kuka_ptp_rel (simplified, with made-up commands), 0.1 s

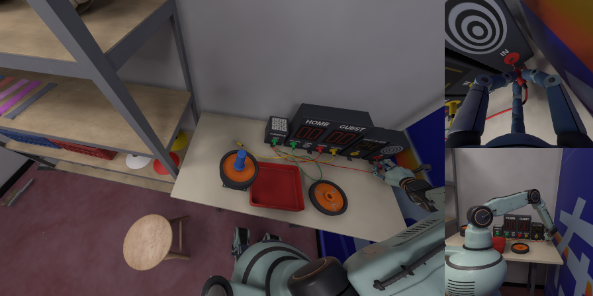R joints 54 62 80 102 44 18, 502 -497 819, 80 -6 -59, -56 -40 -72, 11, tips 0 -11 145, 13 7 146, -14 4 146. Torso joints 272. Base. Camera 39 223 1506, 51 10 -86, 20 -98 0

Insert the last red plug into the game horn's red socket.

PTP_REL {A1 -0.19, A2 0.08, A3 -0.27, A4 -0.04, A5 -0.17, A6 0.25}
GRIP(0.0)
